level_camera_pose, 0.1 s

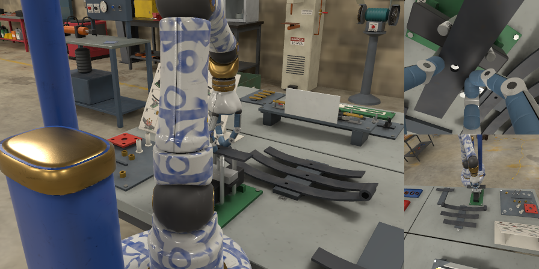R 52 398 925, 0 100 0, 60 0 80, 20, tips 0 -43 145, 5 3 145, -4 3 146. Base. Camera 1441, -1 38 93, 100 2 0
R513599481500600500560500580020t500500500i500500500m500500500 B500500500

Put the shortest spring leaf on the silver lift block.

R513601481500600499560500580044t500543482i458475442m544474438
